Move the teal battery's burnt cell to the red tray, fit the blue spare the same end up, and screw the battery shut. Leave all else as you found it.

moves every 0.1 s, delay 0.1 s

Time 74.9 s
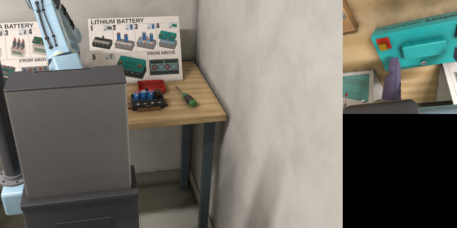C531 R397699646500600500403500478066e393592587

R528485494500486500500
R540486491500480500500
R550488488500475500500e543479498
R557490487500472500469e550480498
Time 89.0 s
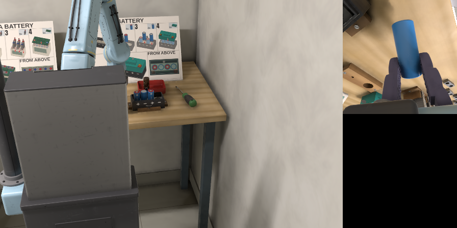C531 R447698602493600501484500401024e437571578

R504508491496499479500
R504509492496500479500
R504510492496500478500e427531508
R504514491496499477500
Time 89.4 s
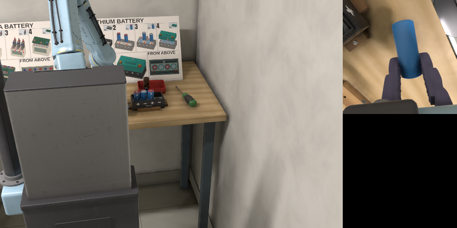C531 R449702598523597496483500401024e411577582

R505518491496499478500
R503520494497500483500
R502518497498500490500
R501512498
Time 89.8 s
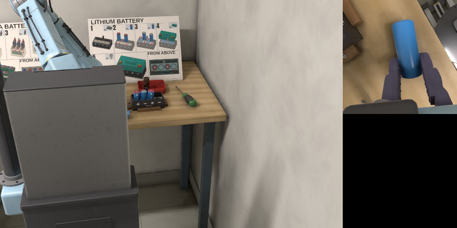C531 R451709595552585492483500401024e382597584

R500505499
hold
hold
R500501500500500500514
hold
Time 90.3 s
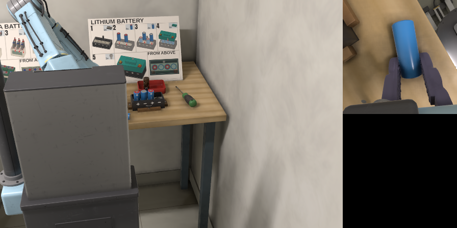C531 R451711595554584491484500401024e379602585

hold
hold
hold
R500500503
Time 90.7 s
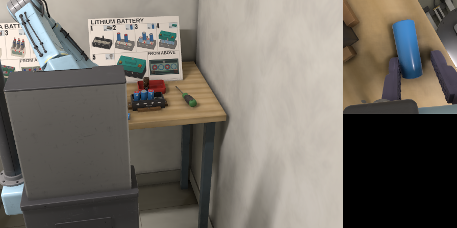C531 R451712595554584491484500401039e379602585

R501500504
hold
hold
hold
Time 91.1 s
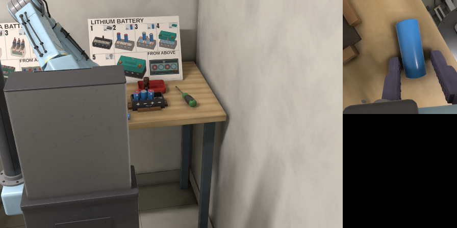C531 R451712596554584491484500401039e379602585

R501500500501500508500
R502500500502500515500
R505498500503500518500
R503498500503500517500
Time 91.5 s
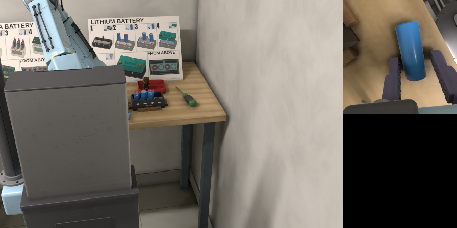C531 R452712596545589492484500401039e391595588

R503498500503500516500
R503499500503500516500
R503499500503500516500
R503498500503500515500
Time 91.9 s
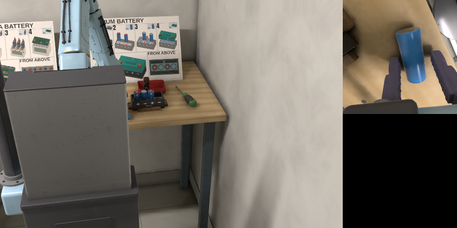C531 R453711596519598497484500401039e422583589

R503498499502500515500
R503499500502500516500
R503499500503500516500
R503499500503500516500e560504481
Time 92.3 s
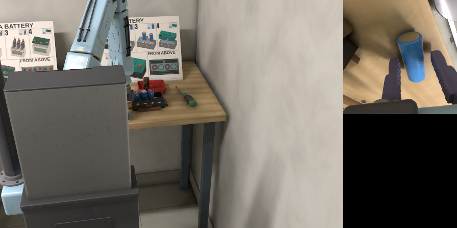C531 R454711596497600500484500401039e450579584

R503499499503500516500
R503500500503499516500
R504500499503500518500e552514478
R504500499503500522500e555520475
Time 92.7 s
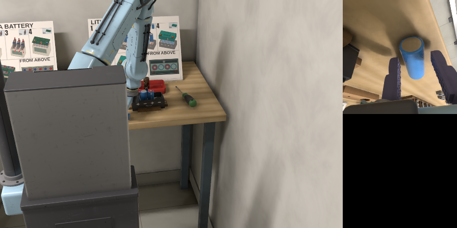C531 R455710595477597504484500401039e474582576

R505500499504500526500e555525474
R506500499505500527500e553531474
R505501499506500531500e557543471
R506501498506500534500
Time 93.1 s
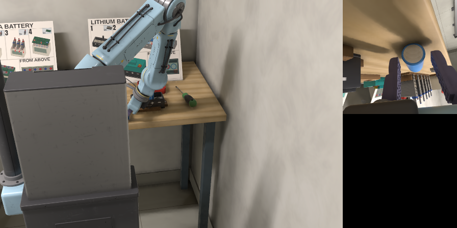C531 R457710595440580510484500401039e497592566

R506501498506500531500
R504500499504500524500
R502500499502500513500
hold
